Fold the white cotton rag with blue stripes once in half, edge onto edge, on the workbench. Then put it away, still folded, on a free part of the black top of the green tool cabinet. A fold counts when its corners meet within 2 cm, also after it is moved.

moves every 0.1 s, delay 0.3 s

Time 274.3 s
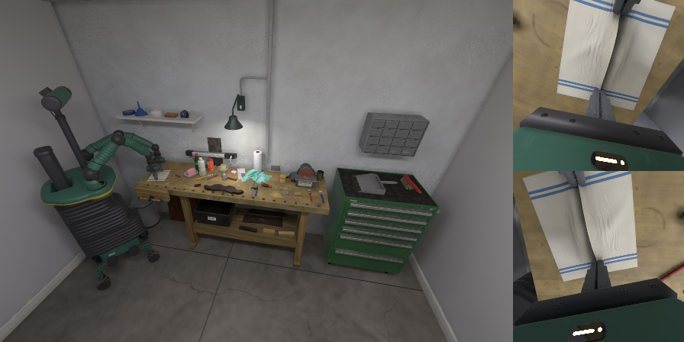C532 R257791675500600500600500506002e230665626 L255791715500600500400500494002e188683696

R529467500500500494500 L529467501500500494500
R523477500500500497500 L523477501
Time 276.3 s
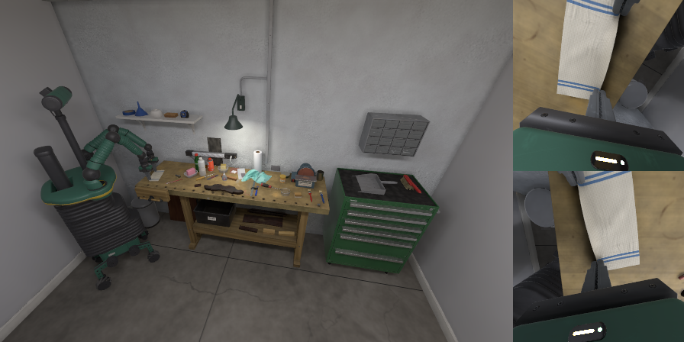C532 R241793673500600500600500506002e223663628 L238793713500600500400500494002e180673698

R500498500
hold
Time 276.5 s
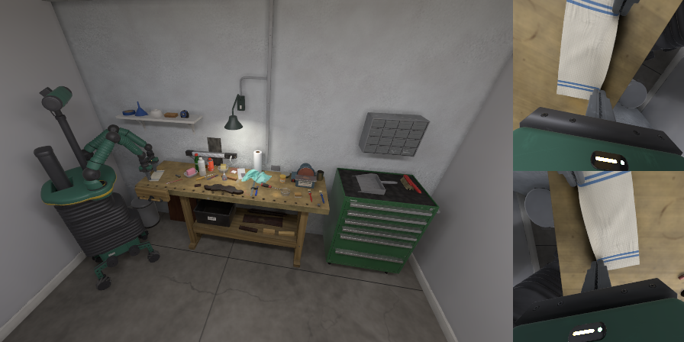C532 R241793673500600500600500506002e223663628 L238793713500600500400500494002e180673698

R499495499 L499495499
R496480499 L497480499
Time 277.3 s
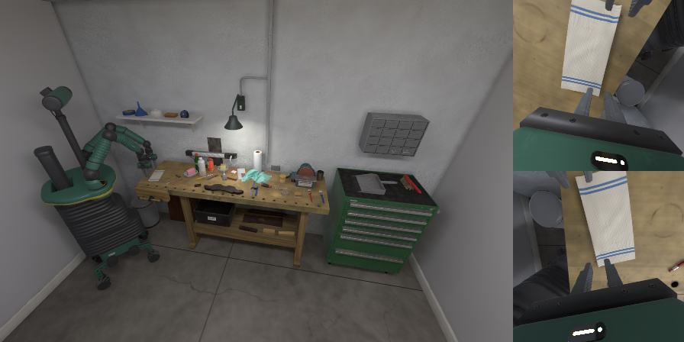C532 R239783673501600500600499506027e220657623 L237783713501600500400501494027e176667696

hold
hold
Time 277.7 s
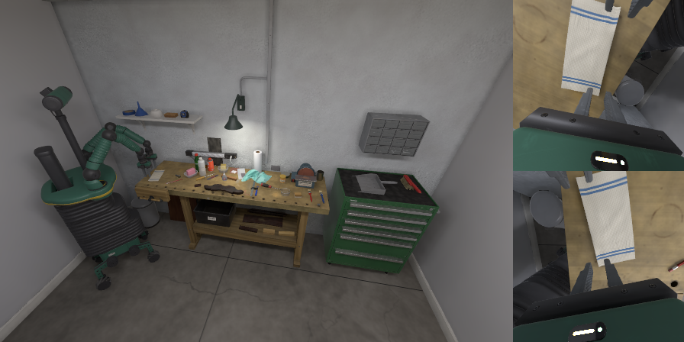C532 R239783673500600500600500506027e220657623 L237783713500600500400500494027e176668696

hold
hold
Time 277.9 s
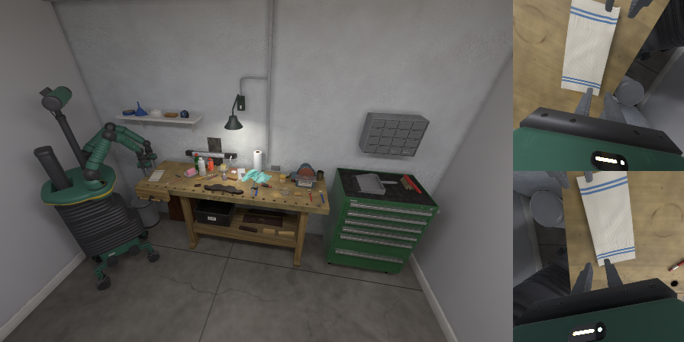C532 R239783673500600500600500506027e220657623 L237783713500600500400500494027e176667696

hold
R502512500500499500500 L500512499500499500500
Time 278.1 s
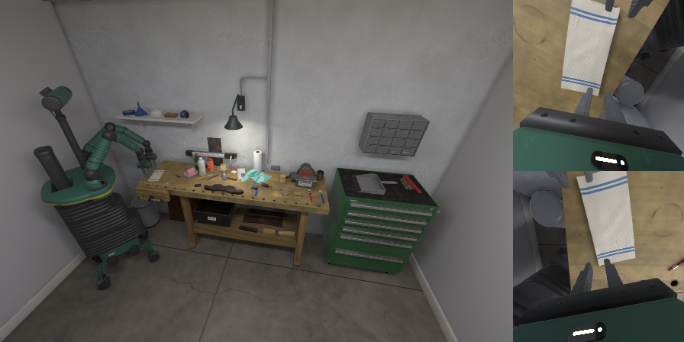C532 R239783673500600500600500506027e220657623 L237783713500600500400500494027e176667696

R505524501500498500500 L501524500500498500500
R505524501500498500500 L501525500
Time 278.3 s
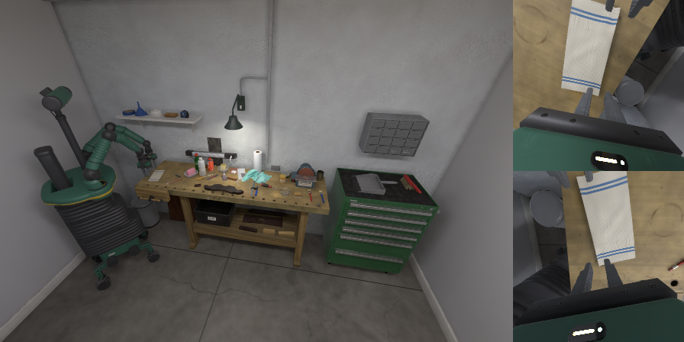C532 R239783673500600500600500506027e220657623 L237783713500600500400500494027e176667696

R502517500 L501517500
R499511500 L499510499
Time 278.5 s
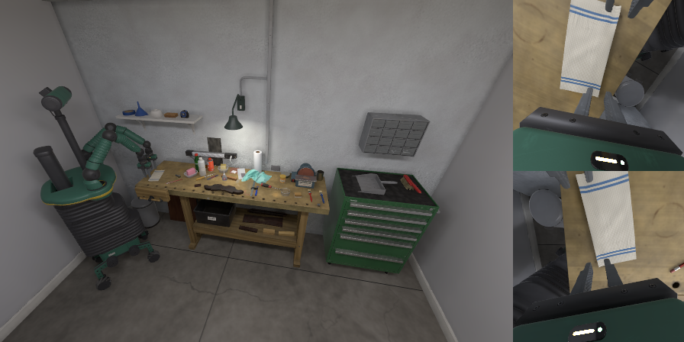C532 R240788673500600500600500507027e222660626 L237788713500600500400500493027e178671697

R498507499 L498506498
L498503498
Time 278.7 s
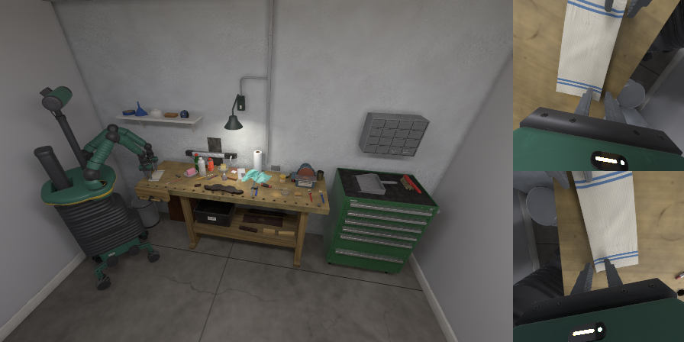C532 R241793674500600499600500508027e223662628 L238793714500600500400500492027e180673698

hold
hold
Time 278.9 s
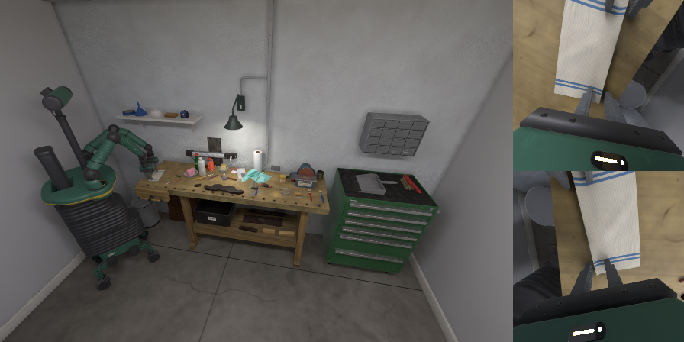C532 R240794674500600500600500508028e223663629 L237794713500600500400500492027e180673698

R500502500500500501473 L499502500500500501473
L499502501
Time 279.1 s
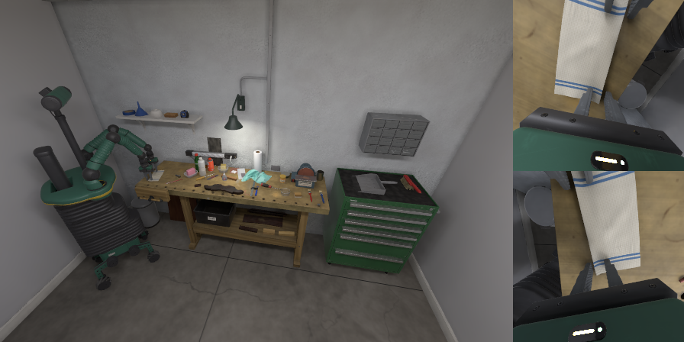C532 R240794674501600500600499508027e223663629 L237794713501600500400501492027e180673698

R499502500
hold
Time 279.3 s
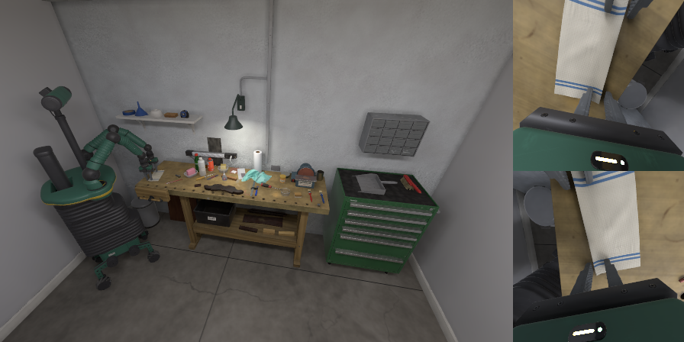C532 R240794674501600500600499508027e223663629 L237794713501600500400501492026e180673698

hold
hold
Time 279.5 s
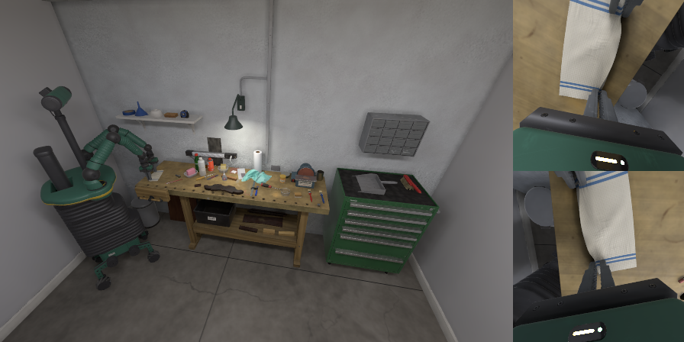C532 R241794674501600500600499508003e223664629 L237794714500600501400500492002e180674698

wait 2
R504487499 L505487500
R509471499 L510471500
R512460499 L512460499
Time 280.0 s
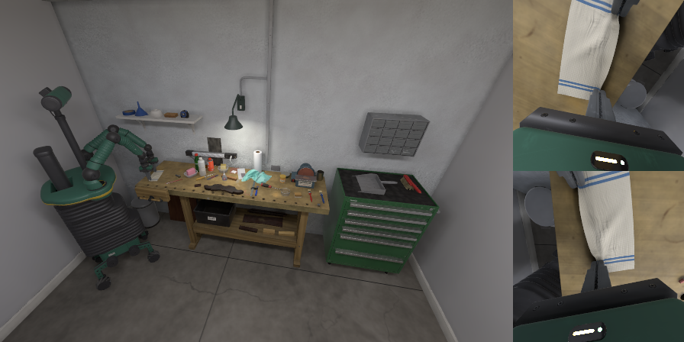C532 R241794674500600500600500508003e223664629 L237794714500600501400500492002e180674698

R509457498 L509456498
R507455497 L505454497
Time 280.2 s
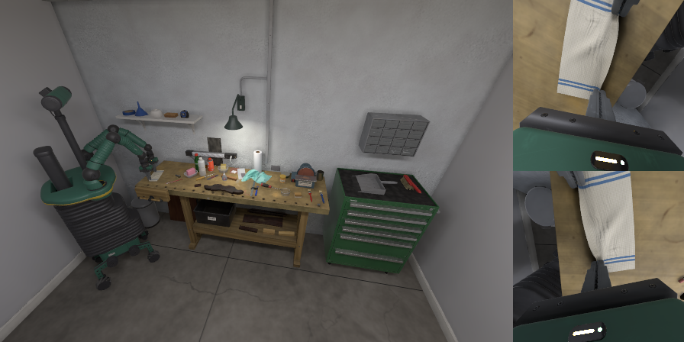C532 R241792674500600500600500508003e223663628 L238792714500600500400500492002e180673698

R505453497500499500500 L501453496500499500500
R502453495500494500500 L495454492500494500500
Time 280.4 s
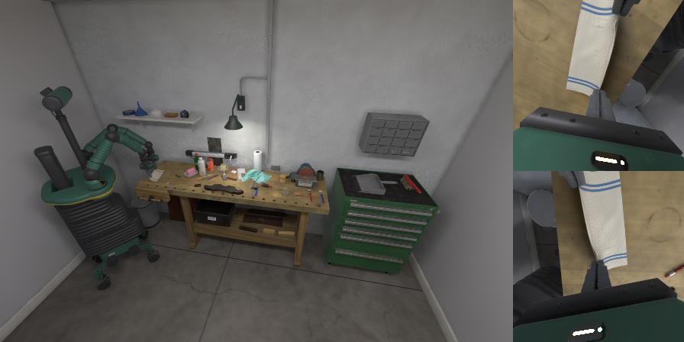C532 R245782674500600500600500508003e222657622 L241782714500600500400500492002e178669696

R500455492500489500500 L488455486499489500500
R499456488499486500500 L482455481499486500500
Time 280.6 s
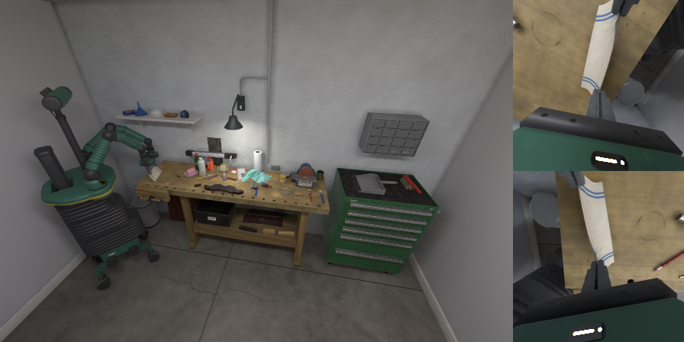C532 R246773674500600500600500508003e220653617 L242773713500600501400500492002e175664694

R498457486499484500500 L478456478500484501500
R499457485500482500500 L476457477500482501500
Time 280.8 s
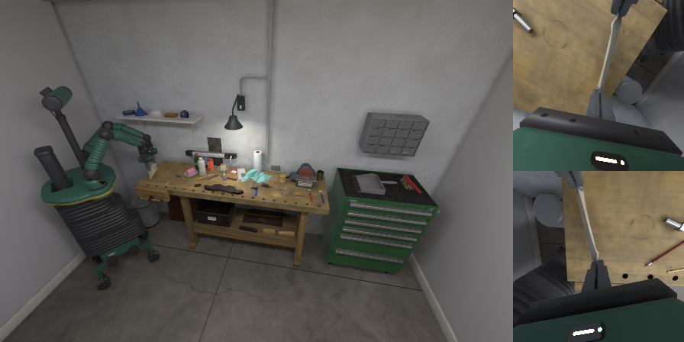C532 R246763673500600501599500513003e218649612 L241763712501600501401501486002e171659690

R499457485500482500500 L476457476499482501500
R498457486499483500500 L476457476499483501500
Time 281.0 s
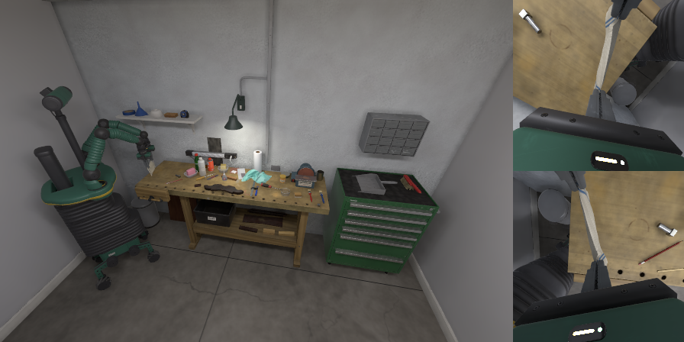C532 R246754670500600500597500524003e216646607 L237754708501600500403501476002e166653685

R498458486499483500500 L475457476499483501500
R499458486500483500500 L475457477499482501500
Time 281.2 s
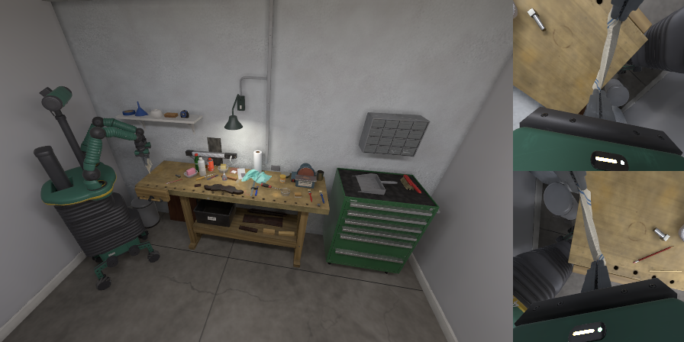C532 R246747668500600501594499534003e214644604 L234747704501600501406501467002e163650682

R498460487500484500500 L477460478499483501500
R498474492499489500500 L485475486500489501500
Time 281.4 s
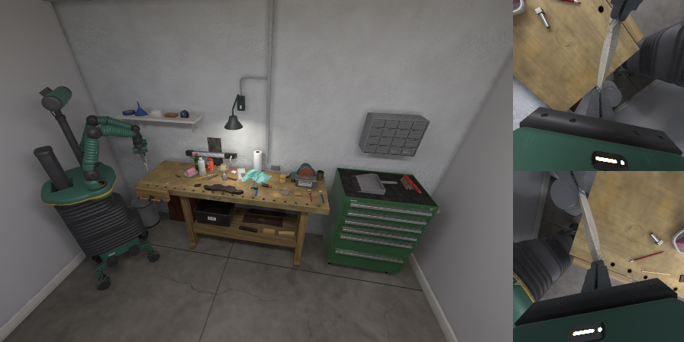C532 R246736665501600500588499548003e210641598 L227736698501600501412501453002e154643673

L494491495
R501500500
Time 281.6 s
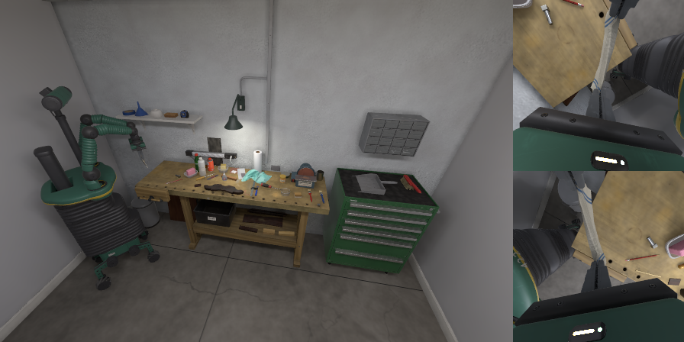C532 R246727662501600501581499558003e207640594 L222727693501600500419501442002e148640667

L501500501499500500500
hold
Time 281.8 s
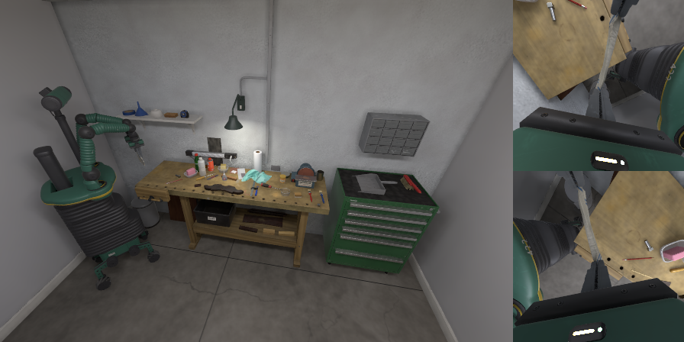C532 R245723660501600500577499564003e206640594 L220723691500600501423501437002e147640666

L498498499
hold
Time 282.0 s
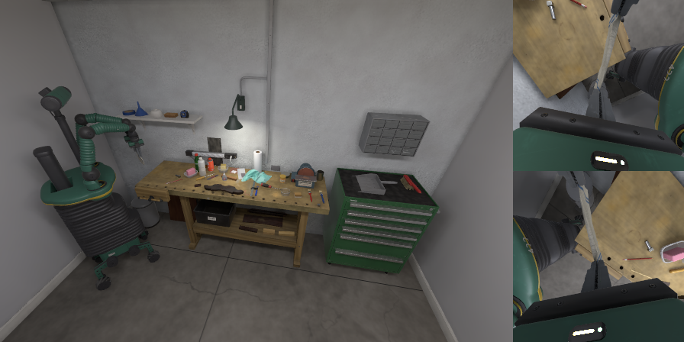C532 R245723660500600500577500564003e207640594 L220723691500600501423500437002e147640666

hold
R500499500
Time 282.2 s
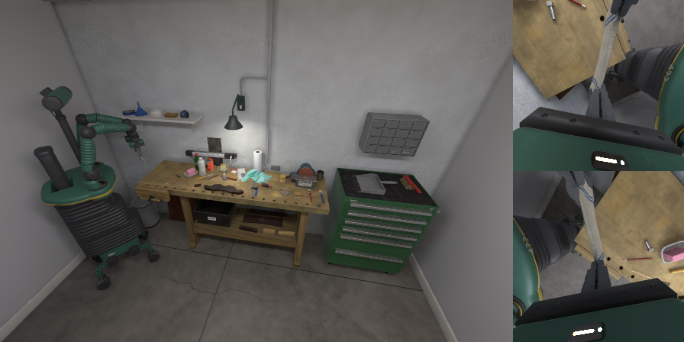C532 R246723661500600500577500564003e207640594 L220723691500600500423500437002e147640666

L500500501
R500499500
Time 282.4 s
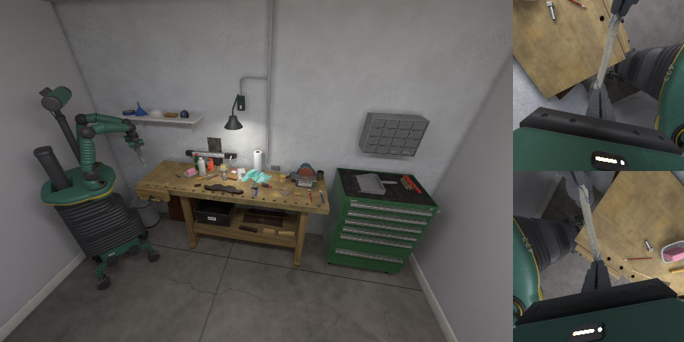C532 R245723660500600500577500564003e206640594 L220723691500600500423500437002e147640666

hold
hold
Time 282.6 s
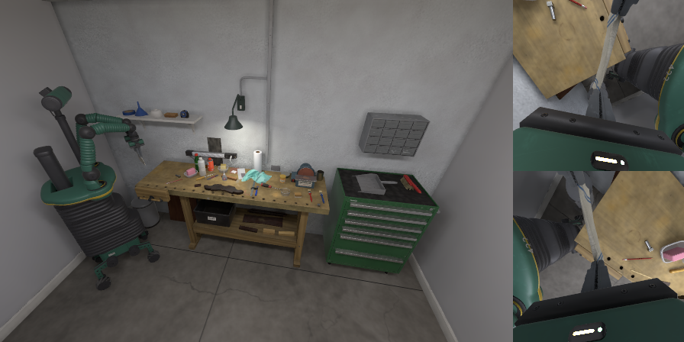C532 R246723660500600500577500564003e207640594 L220723691500600500423500437002e147640666

hold
hold
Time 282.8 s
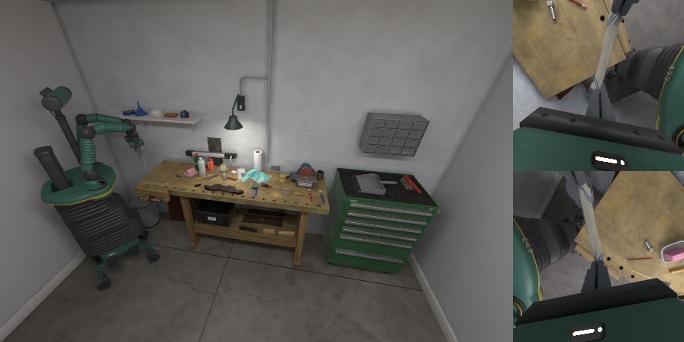C532 R246723661500600500577500564003e207640594 L220723691500600500423500437002e147640666

hold
hold
